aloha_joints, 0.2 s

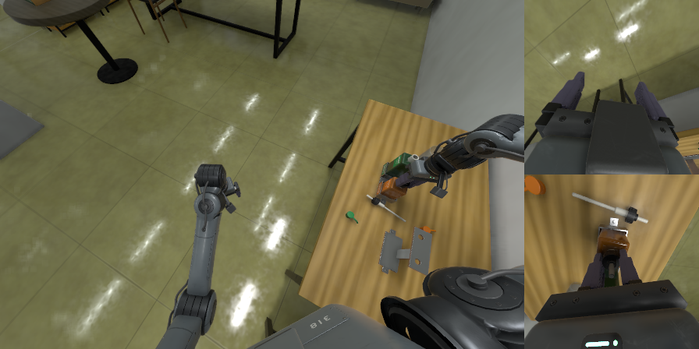R joints 29 115 -60 113 -56 9 130, 240 -602 835, 0 0 -100, 53 85 0, 29. L joints 17 -7 -28 98 5 -115 24, 462 31 768, 0 0 -100, 0 -100 0, 94. Torso joints 320. Camera 216 -23 1431, 39 -16 -91, -38 -92 0
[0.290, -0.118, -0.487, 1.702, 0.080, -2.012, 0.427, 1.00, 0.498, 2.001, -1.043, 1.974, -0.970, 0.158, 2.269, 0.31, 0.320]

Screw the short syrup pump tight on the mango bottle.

[0.290, -0.119, -0.488, 1.702, 0.081, -2.012, 0.428, 1.00, 0.500, 2.001, -1.046, 1.971, -0.970, 0.159, 2.287, 0.21, 0.320]
